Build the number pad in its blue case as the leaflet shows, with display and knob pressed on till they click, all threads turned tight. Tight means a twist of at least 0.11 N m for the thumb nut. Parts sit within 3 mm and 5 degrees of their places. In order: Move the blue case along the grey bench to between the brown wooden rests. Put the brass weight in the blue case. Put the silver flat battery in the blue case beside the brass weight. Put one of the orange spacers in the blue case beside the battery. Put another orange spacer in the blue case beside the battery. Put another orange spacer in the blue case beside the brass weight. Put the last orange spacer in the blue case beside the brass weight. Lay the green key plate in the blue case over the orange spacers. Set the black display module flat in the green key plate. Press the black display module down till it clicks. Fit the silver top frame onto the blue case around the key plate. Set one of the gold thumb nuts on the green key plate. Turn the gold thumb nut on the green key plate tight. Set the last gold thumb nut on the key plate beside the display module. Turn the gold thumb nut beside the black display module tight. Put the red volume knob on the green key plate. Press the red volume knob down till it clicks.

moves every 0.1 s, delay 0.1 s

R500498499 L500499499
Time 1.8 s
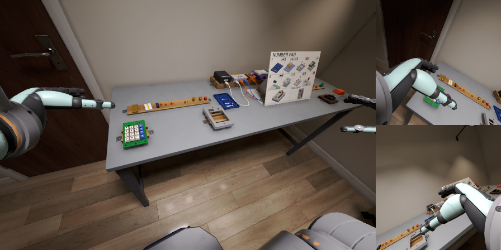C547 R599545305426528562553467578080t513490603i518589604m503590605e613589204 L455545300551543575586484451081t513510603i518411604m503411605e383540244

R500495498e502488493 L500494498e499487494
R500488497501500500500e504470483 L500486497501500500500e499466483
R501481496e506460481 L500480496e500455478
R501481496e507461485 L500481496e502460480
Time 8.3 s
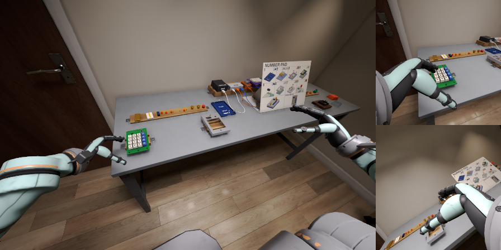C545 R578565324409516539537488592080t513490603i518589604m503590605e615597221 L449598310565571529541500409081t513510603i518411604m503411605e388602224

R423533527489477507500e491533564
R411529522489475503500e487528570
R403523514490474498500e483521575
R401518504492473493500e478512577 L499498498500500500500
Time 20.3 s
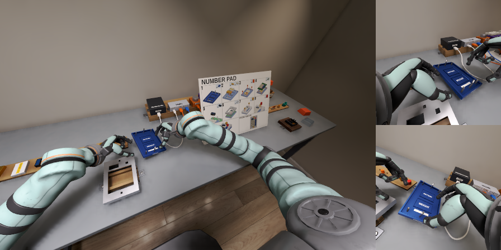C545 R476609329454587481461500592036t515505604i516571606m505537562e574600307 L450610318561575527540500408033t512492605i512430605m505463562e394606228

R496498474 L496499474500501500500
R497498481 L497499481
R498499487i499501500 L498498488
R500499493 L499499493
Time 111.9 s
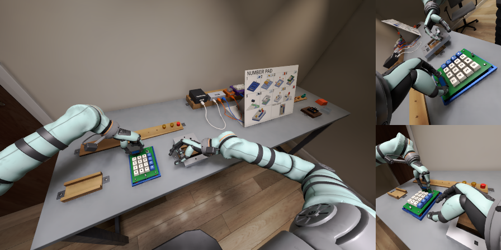C545 R493609310432557455445500584018t513518605i513561606m505537562e606594288 L454615319506599485408499460015t513480604i513441605m506463553e394578254

hold
hold
L500501498501500500500
L499503498502499500500
L499503499
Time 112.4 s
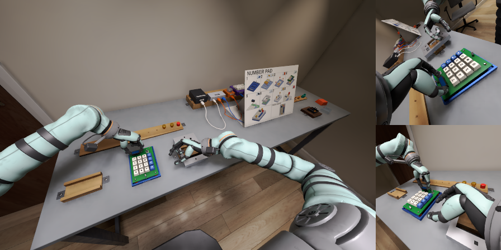C545 R493609310432557455445500584018t513518605i513561606m505537562e606594288 L454615319506599485408499460015t513480604i513441605m506463553e394578254

L500503499
L500502499
L500501499
hold
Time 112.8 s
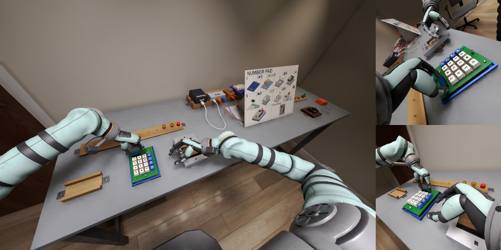C545 R493609310432557455445500584018t513518605i513561606m505537562e606594288 L453617319506599487409500459015t513480604i513441605m506463553e394580253

hold
hold
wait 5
Lt502492499
hold
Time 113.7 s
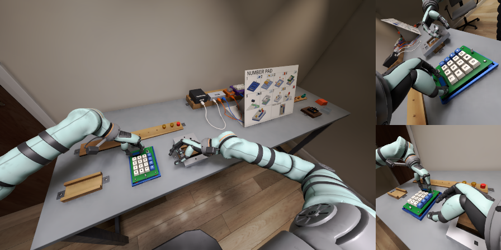C545 R493609310432557455445500584018t513518605i513561606m505537562e606594288 L454618319506599487409500459015t513480604i513441605m506463553e394580253

hold
Lt500493498i500506499
Lt500497500i500502500
Lt500501500i500499500
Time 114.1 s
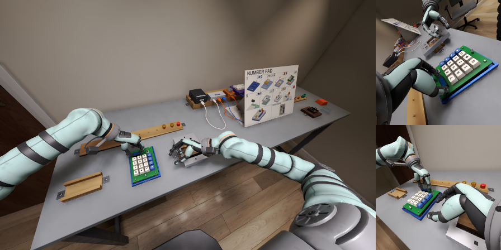C545 R493609310432557455445500584018t513518605i513561606m505537562e606594288 L454618319506599487409500459015t513480605i513441605m506463553e394580253

hold
Lt500502500i500498500
Lt500502500i500498500
Lt500504500i500496500
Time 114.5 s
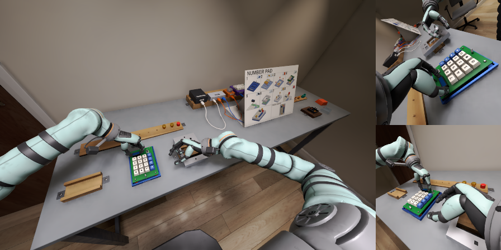C545 R493609310432557455445500584018t513518605i513561606m505537562e606594288 L454618319506599487409500459018t513482605i513439605m506463553e394580253

Lt500505500i500497500m500501502
Lm500500505
Lt500502499m500501507
hold
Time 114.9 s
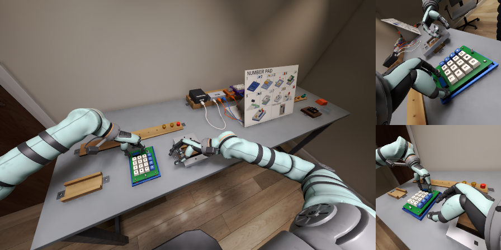C545 R493609310432557455445500584018t513518605i513561606m505537562e606594288 L454618319506599487409500459024t513486605i513436605m506463557e394580253

L499493499i500499500m500500505
L499486498501500500500
L494487495505500501500
L488492492508501503500
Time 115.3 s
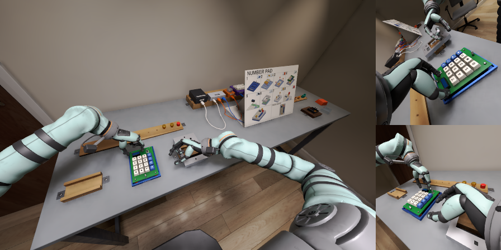C545 R493609310432557455445500584018t513518605i513561606m505537562e606594288 L453614318505599488409500459024t513486604i513436605m506463562e393578253

L487497491509501504500
L489501492507500503500
L494501495504500502500
hold
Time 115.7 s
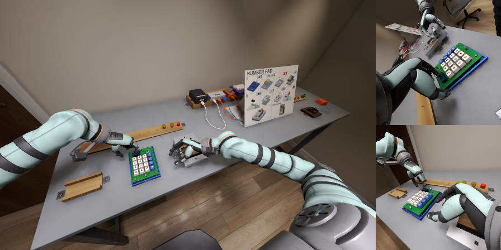C545 R493609310432557455445500584018t513518605i513561606m505537562e606594288 L448614316500600500408500460024t513486604i513435605m506463562e388579247

hold
hold
hold
L500501499
L500503500
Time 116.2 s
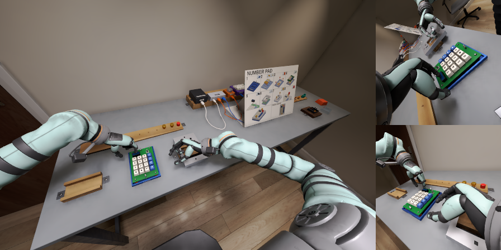C545 R493609310432557455445500584018t513518605i513561606m505537562e606594288 L448614316500600500408500460024t513486604i513435605m506463562e388579247

L500504500
L500505499
L500507498
L499509498
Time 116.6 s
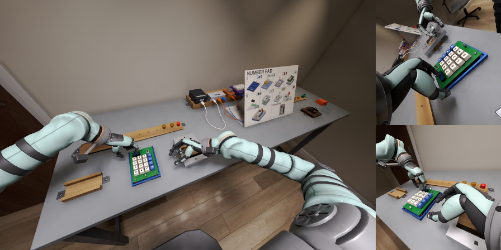C545 R493609310432557455445500584018t513518605i513561606m505537562e606594288 L448616316500600501408501460024t513486604i513436605m506463562e388580247

L498512499
L498513499
L498513499i501498502
L498512499498500502500i501497502
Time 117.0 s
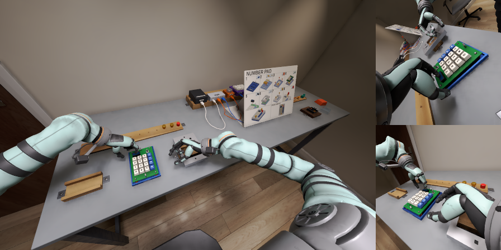C545 R493609311432557455445500584018t513518605i513561606m505537562e605594289 L448617317502600502408503460023t513486604i512437604m506463562e388581248

L498506499
L498500499i501496502
L499493498
L500488498
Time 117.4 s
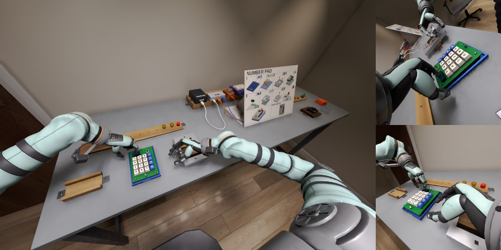C545 R493609311432557455445500584018t513518605i513561606m505537562e606594288 L448616316502600500408502460024t513486604i513436606m506463562e388580247

L500487498i500499500
L500490498i500501499
L500494498
hold
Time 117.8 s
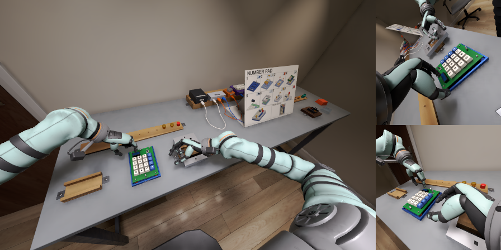C545 R493609310432557455445500584018t513518605i513561606m505537562e606594288 L448612316500600500408500460025t513486604i513434606m506463562e388577248

L500498499
hold
hold
hold
R504496502500500499500t500496500i500504500 L503495500499496498500t500506501i500495500
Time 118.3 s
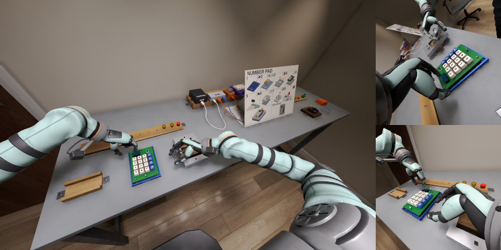C545 R493609310432557455445500584018t513518605i513561606m505537562e606594288 L448611316500600500408500460025t513486604i513435605m506463562e388577248

R510494507500501499500t500490500i500509500 L507492501498491495500
R523497517500503499500t500487500i500512500 L514495501497485490500
R535503525501505499500 L519500501495480487500t500502500
R541506530501506499500 L521501501494478485500
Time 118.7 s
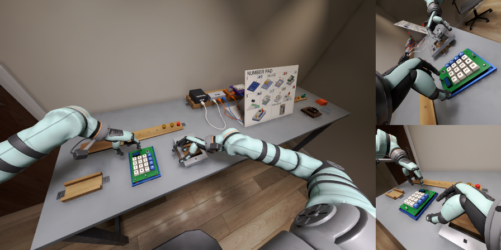C545 R500608316431559457448501585032t513509605i513570606m505537562e613585286 L453610317511599497417507445032t513492605i513430605m506463562e388579247

R542506531501506498500e516483486 L521501502495477485500
R541506531501506498500 L521502501495477485500
R538506529501506498500 L521502501495477485500
R531505523501505499500 L521501501495477485500e508521495
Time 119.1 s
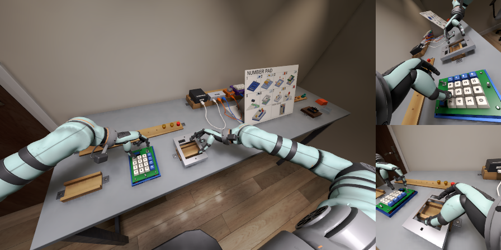C545 R516611329429560463454501589037t513505605i513573606m505537562e618579281 L462610318532595495440516421033t513492605i513430605m506463562e388583245

R522504516501504499500 L521502500494477485500e512525495
R512504508 L521502500494477485500e515528495
R504504502 L521502500495477485500
R500503500 L522502500495477485500
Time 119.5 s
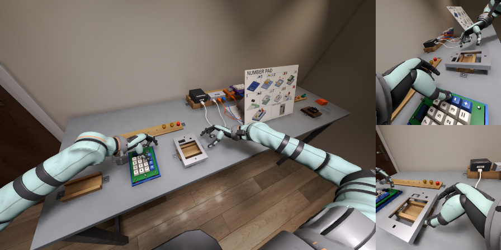C545 R527614337428562468460500592037t513505605i513573606m505537562e619581277 L473612319555584504480517404033t513492605i513430605m506463562e395597242

R499501499 L522502500495477485500
R500500498 L522502500495477486500
L522502500494477486500
L520501500495479487500
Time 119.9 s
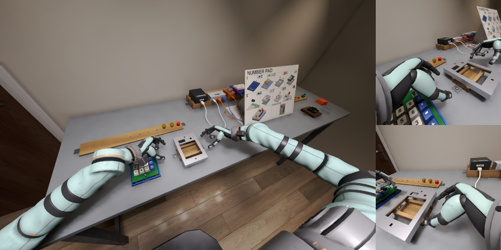C545 R527615337428562468460500592037t513505605i513573606m505537562e619581277 L484612320568571519517509402033t513492605i513430605m506463562e410612239

R499499499 L517501500496482489500
L511503499498488493500
L505505499499494497500
L501504499
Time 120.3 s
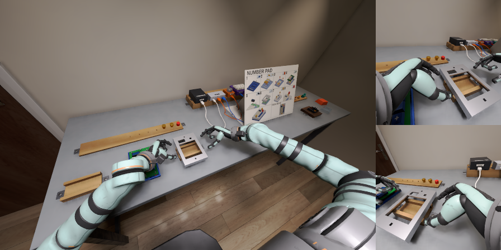C545 R527615337428562468460500592037t513505605i513573606m505537562e619582277 L490613321572562531539501408033t513492605i513430605m506463562e421619236

L500502499
hold
hold
hold
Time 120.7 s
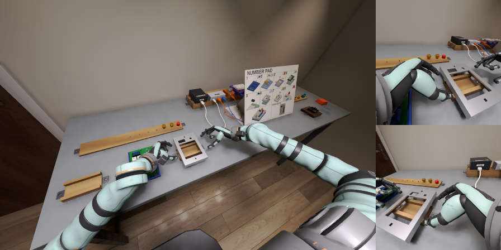C545 R527615337428562468460500592037t513505605i513573606m505537562e619582277 L490615321572562532541500409033t513492605i513430605m506463562e422620236

hold
hold
R499498498
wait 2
R496504498
R493508496 L500500499500500499500
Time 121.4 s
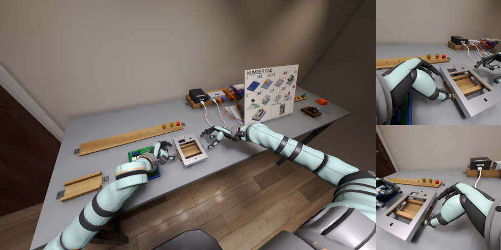C545 R526615337428562468460500592037t513505605i513573606m505537562e619581277 L490615321572562532541500409033t513492605i513430605m506463562e422620236

R491507495 L503506500
R490504495 L507510502
R492501496 L509507503e504498504
R495499497 L508502503e500495507
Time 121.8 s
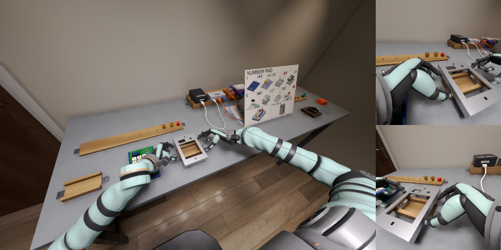C545 R523619335428562468460500592037t513505605i513573606m505537562e617584278 L492618322572562532541500409033t513492605i513430605m506463562e424621235

R497498497t500499500 L506499501e497495508
R497499497i500499500 L504499500i500499500e497496507
Rt502499500i501499500m500500499 L504500500e499497505
hold
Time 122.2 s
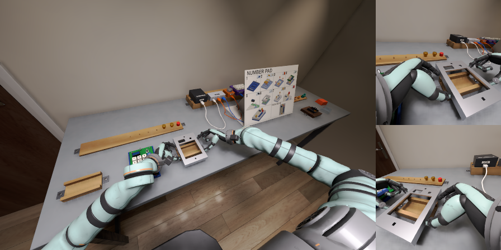C545 R522618335428562468460500592038t510504605i511574605m505537562e617584279 L494619323572562532541500409033t511492605i512430605m506463562e422619238

Lt503500500
hold
Lt503501500
Lt504501500i502500501
R497499497 L503499500
R497493497 L503493500
R495487496 L502487500t504501500
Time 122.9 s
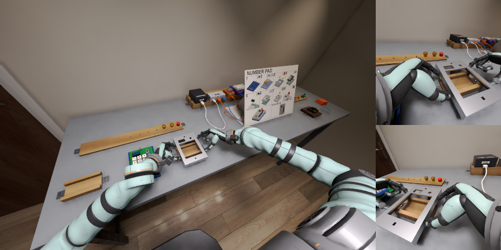C545 R522618335428562469460500592039t509504604i511574605m505537561e617583279 L494618323572562532541500409033t511492604i512429606m506463562e422618239

R488482493 L495481496
R479481489 L486480492501501499500t505501500i502500500
R468487485e491501516 L474487488
R460495482e484517516 L466495485
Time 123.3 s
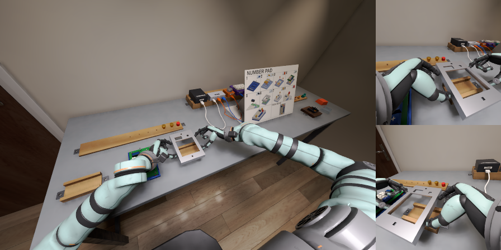C545 R515611332428562469460500592039t509504604i510574605m505537561e616579283 L486611320572562532541500409033t512492604i512430605m506463562e416617237

R457498481500500501500e478530514 L463498484t505501501
R457497481e473536513 L463498484i502500500
R457498481 L463499484500502500500t506500501
R456498481 L462498484
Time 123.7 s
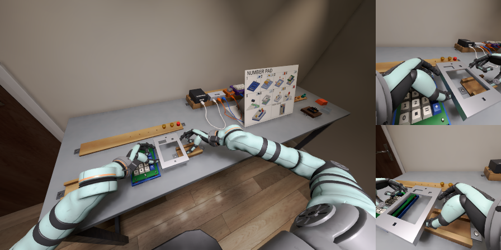C545 R498611325428562469461500592039t508504604i510574605m505537561e606592289 L469611313572562531540500408033t512493605i512430605m506463562e402614226

R456498481500500501500 L462498484i502499501
R457498481 L463499484
R461501482 L468502485500501499500e475483473
R468505485 L474506488t505500500i502499500
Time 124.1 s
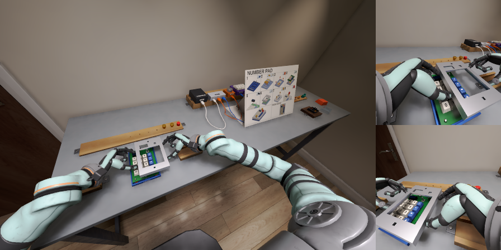C545 R481612319428562470461500592039t509504604i510574605m505537561e591605292 L452612307572562531539500408033t513492605i513430606m506463562e389607213

R480508490 L487508493t502500500i501501500
R492509495 L499509498t501500500i500501500m500500499
R498507497 L504507500
R498504497 L504504500t501500500
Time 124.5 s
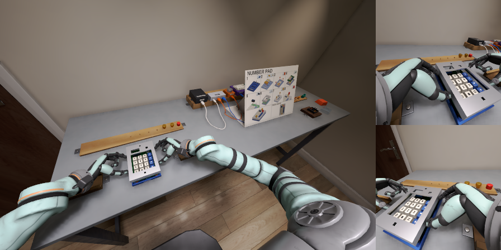C545 R476616317428562470461500592039t509504604i510574605m505537561e587609291 L448616305573561531539500408033t511492605i511430605m506463562e388606208

hold
R498500497500500500500
hold
hold
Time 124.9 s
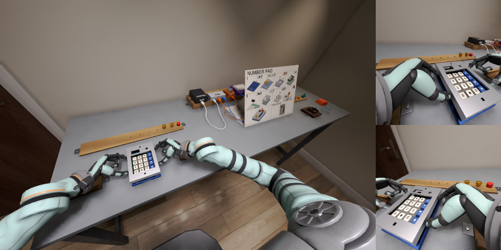C545 R476617317428562470462500592039t509504604i510574605m505537561e587610291 L448616305573561531539500408033t510493605i511430605m506463561e388607208

R498498498
hold
L504499499
R498501497 L504502499
R498503497499500500500 L504504499500501499500
R498505498 L504505499
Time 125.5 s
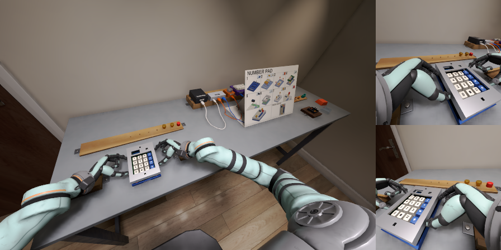C545 R476617317428562470462500592039t509504604i510574605m505537561e587610291 L448618305573561531539500408033t510492604i511430605m506463561e388607208

R498506498 L504506500
R498504498500499500500 L504504500
R498502497 L503502500
hold
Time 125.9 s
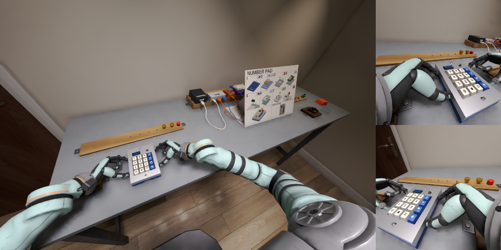C545 R476620317428563470462500592039t509504604i510574605m505537561e587611290 L448620305573561530539499408033t510492604i511430605m506463561e389608207

hold
L504499499
hold
hold
R498499498
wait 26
R500499498 L501499499i502501500
R502499499t504500500i502500500 L499498498t502501500i502500500
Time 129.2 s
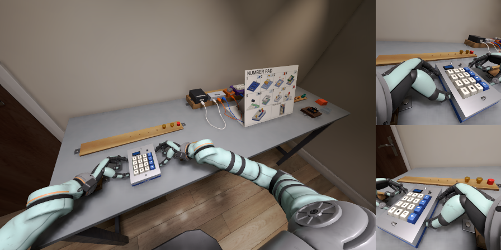C545 R476620317428563470462500592039t509504604i511574605m505537561e587611290 L448620305573561531539500408033t511492604i511430605m506463561e389608207

R504497500t503499500i502502500m500500501 L497497497500500499500t502502500i502498500m500500501
R505495501i501503500 L496495497t501503500i501497500
R504488501 L498489498i500497500
R503482502t500499500m500500501 L501483499501500498500
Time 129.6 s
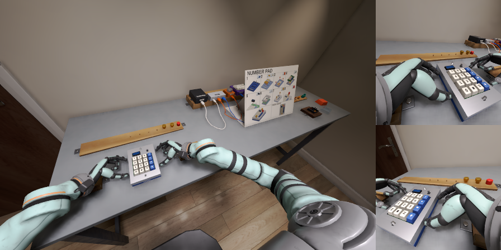C545 R478619318428562469461501592041t513503605i513576605m505537562e589609291 L447619304574560531539499408036t513494605i513428605m506463562e387606206

R503479506 L506487501503500494500
R504479510 L510493503505500491500
R504484509 L508499502504500493500
R503491506 L504502500
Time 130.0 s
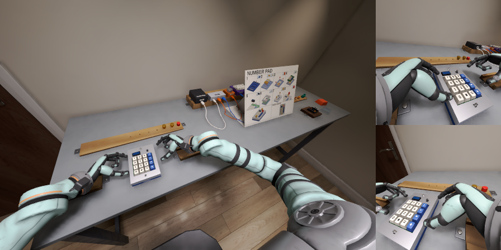C545 R479611321428562469461501592042t513502605i513576605m505537562e590603295 L450615305579552533539500408037t513495605i513427605m506463562e390609206

R502495503 L502502499500500498500
R501496501 L501502499500500499500
L500502499
L500502499
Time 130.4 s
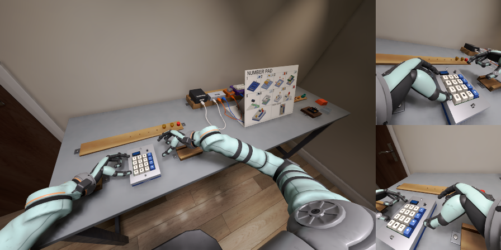C545 R480609323428562469461501592042t513502605i513576605m505537562e590602296 L450616306580550533539500408037t513495605i513427605m506463562e390610205

L500502499
L500503499
L500503499
L501504499
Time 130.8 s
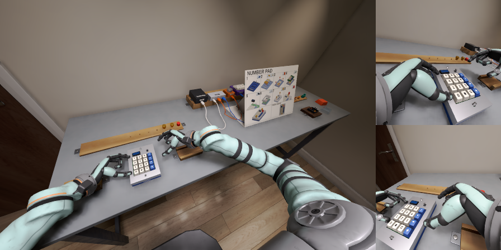C545 R480609323428562469461501592042t513502605i513576605m505537562e590602296 L450617306580550534539500408037t514495605i513427605m506463562e391610205

R500499500 L501504500t498500500
Lt497500500i498500500
Lt495500500
Li497500500
hold
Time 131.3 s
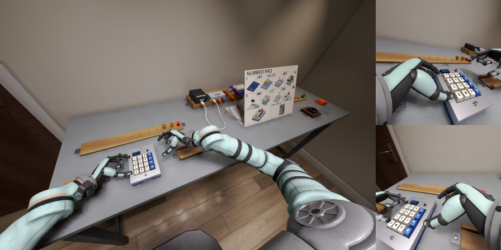C545 R480609323428562469461501592042t513502605i513576605m505537562e590602297 L450618306580550534539500408038t516495605i515427606m506463562e391610205

Lt494500499i496500499
R501499501 Lt493500499
Li496499499
Lt492499500i495500500
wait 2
Lt492499499
Ri500501500
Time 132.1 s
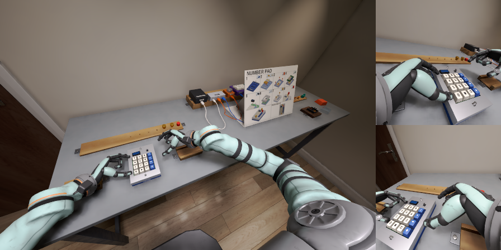C545 R480609323428562469461501592042t513502605i513577605m505537562e590602297 L450618306580549534539501408038t514495604i513426605m506463562e390610205

Rt500497500i502504500m499500509 Li496500500
Rt500492500i504509500m499509527
Rt500489499i505510500m499533540 Lt492499500
Rt500490499i505508500m501551533 Li496500499
Ri504504499m501541516 Lt491499499
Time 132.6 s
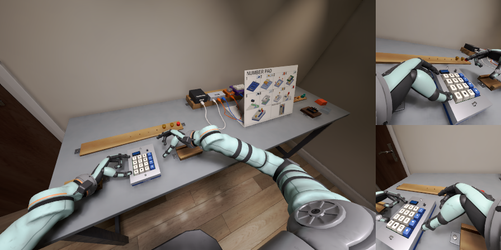C545 R480609323428562469461501592070t513492604i518588605m504563603e590602297 L450617306580549534539501408037t514495605i513427606m506463562e391611205

Rm501525502 Lt491499499
Rm500510500 Li495500499
Rm500506500
hold
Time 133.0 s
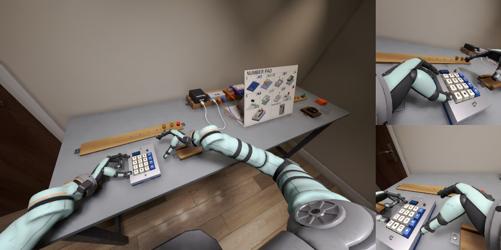C545 R480609323428562469461501592080t513489603i520586605m505588605e590602297 L450617306580549534539500408038t513495604i512426605m506463562e390610205

Li496500500
Lt491498500
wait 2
Lt492500499i497500500
Lt498500500i500501500
Lt499500500m500500499
Lt499500500
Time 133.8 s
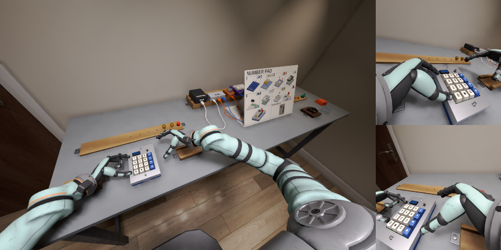C545 R480609323428562469461501592080t513489603i520586605m505590605e590602297 L450618306580549534539500408037t514495605i513427606m506463562e390610205

R500499502501499499500t500510502i500497500m500495500 Li499500500
R499499509504495496500t500515502i500492500m500490500
R498500517508491492500t500516501i500491500m500488500
R497500525512486488500t500511500m500488500
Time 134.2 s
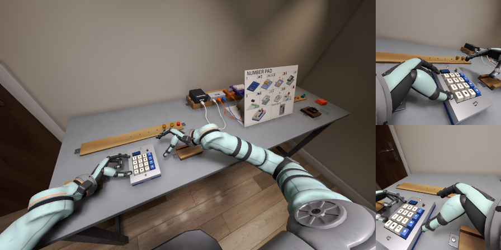C545 R480609326433567468456498590069t513499605i520580607m505583605e589598302 L450618306580550534539500408037t516495605i515427606m506463561e391610205

R496500530515483485500t500509500i500493499m500488500
R496500532516483485500t500512500i500491500m500488500
R496500531516483485500t500507500i500490500m500488500
R496500531516482484500i500490500m500495500
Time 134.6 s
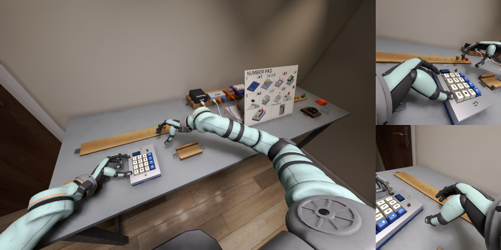C545 R479611339457586472434492575044t513512605i520570606m505569605e582586313 L450618306580550534539500408038t516495605i515427606m506463561e391610205

R495500531516482484500t500503500i500495500m500495500
R495501530516482485500t500500499i500499500m500499500
R496501528516483486500t500501500m500498500
R497501525514486487500t500499500i500499500
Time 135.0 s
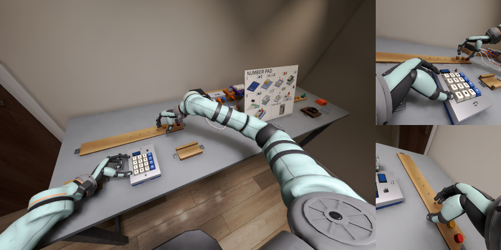C545 R477612352482597483417494555035t513515605i520563606m505563605e573580318 L450618306580550534539500408038t516495605i515427606m506463561e391610205

R497501519511489490500t500501500i500498500
R498500512507492494500m500499500
R500499507504496496500t500502500
R500499504502498498500
